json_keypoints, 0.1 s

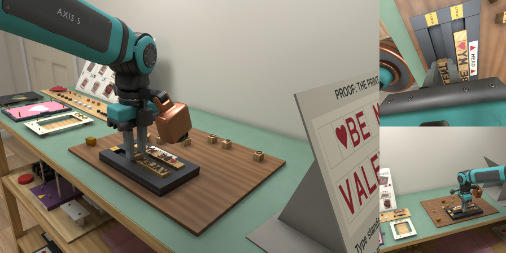R 683 -24 54, 0 0 -100, 95 -33 0, 23. Camera 192 -351 351, 86 34 -37, 38 -92 3
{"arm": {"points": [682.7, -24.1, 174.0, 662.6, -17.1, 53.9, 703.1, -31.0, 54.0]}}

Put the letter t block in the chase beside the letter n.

{"arm": {"points": [682.6, -25.2, 166.2, 673.3, -22.0, 46.2, 692.2, -28.5, 46.2]}}
